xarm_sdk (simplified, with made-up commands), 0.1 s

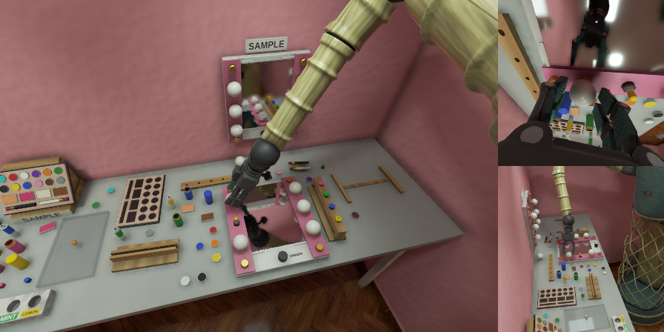R 634 -351 884, 36 26 -90, -57 82 1, 56. Camera 284 7 1541, 43 -55 -72, -79 -61 0
arm.set_servo_cartesian([634.1, -351.5, 883.5, 179.5, 26.2, -145.4])
arm.set_gripper_position(424)

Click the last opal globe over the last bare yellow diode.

arm.set_servo_cartesian([643.1, -360.4, 909.1, 180.0, 26.1, -151.7])
arm.set_gripper_position(469)
